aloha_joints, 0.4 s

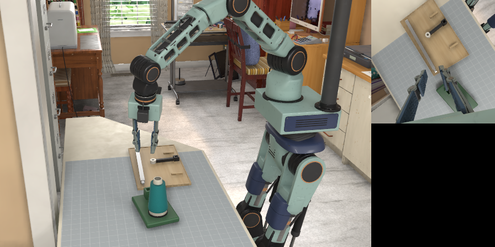R joints -25 47 -1 78 -13 63 -42, 566 181 148, -1 -24 -97, -96 29 -6, 36. Torso joints 442. Base. Camera 715 1489 791, -19 -90 -39, -98 20 2
[-0.439, 0.814, -0.013, 1.356, -0.229, 1.097, -0.725, 0.26, 0.442, 0.000, 0.000, 0.000]

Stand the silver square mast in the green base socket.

[-0.418, 0.900, -0.073, 1.412, -0.391, 1.041, -0.852, 0.26, 0.442, 0.000, 0.000, 0.000]
